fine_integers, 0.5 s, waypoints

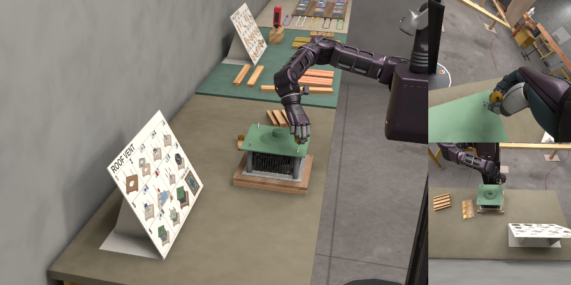R 394 143 184, 1 -1 -100, -61 80 -1, 20, tips 14 21 105, 19 53 105, 4 53 105, -8 34 55, -17 33 50. Base. Camera 264 1825 951, 22 -88 -43, -97 -25 2
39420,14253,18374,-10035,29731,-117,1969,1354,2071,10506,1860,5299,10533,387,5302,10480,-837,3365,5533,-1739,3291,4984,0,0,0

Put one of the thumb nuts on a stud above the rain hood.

39434,14085,17758,-10059,29770,-245,471,1414,3814,10021,1742,4221,10150,401,4594,10252,-829,3380,5568,-1706,3293,4986,-2,5,1
